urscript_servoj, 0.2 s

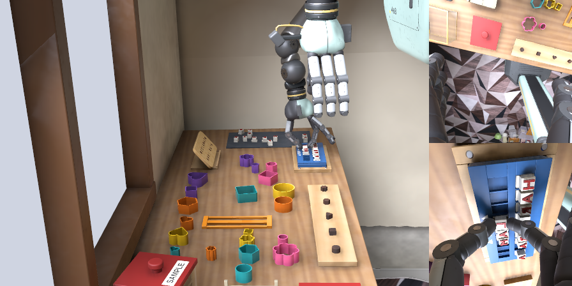R joints 60 79 -103 114 -53 -9 -52, 289 -379 47, -11 17 -98, -98 16 14, 11, tips 0 -14 145, 23 90 139, 0 14 146, -23 86 141. L joints -14 135 16 125 -60 32 -124, 417 356 409, 0 0 -100, 0 -100 0, 126, tips 0 76 145, 23 -74 147, 0 -74 147, -23 -74 147. Torso joints 801. Base. Camera 688 1465 726, -6 -94 -33, -100 8 -5
servoj([1.0526, 1.3863, -1.8011, 1.9832, -0.9238, -0.1608, -0.9103]) # right
rq_move(234) # right
set_thumb([0.000, -0.014, 0.145]) # right
set_index([0.023, 0.090, 0.139]) # right
set_middle([0.000, 0.014, 0.146]) # right
set_ring([-0.023, 0.086, 0.141]) # right
servoj([-0.2443, 2.3485, 0.2766, 2.1797, -1.0426, 0.5627, -2.1664]) # left
rq_move(0) # left
set_thumb([0.000, 0.076, 0.145]) # left
set_index([0.023, -0.074, 0.147]) # left
set_middle([0.000, -0.074, 0.147]) # left
set_ring([-0.023, -0.074, 0.147]) # left
set_torso([0.801])
set_base([0.000, 0.000, 0.0000])

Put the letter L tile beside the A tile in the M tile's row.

servoj([1.0515, 1.3300, -1.8046, 2.0402, -0.9890, -0.3412, -0.7955]) # right
rq_move(255) # right
set_thumb([0.000, -0.013, 0.145]) # right
set_index([0.023, 0.091, 0.138]) # right
set_middle([0.000, 0.012, 0.146]) # right
servoj([-0.2448, 2.3497, 0.2779, 2.1796, -1.0426, 0.5634, -2.1653]) # left
set_base([0.000, 0.000, -0.0005])
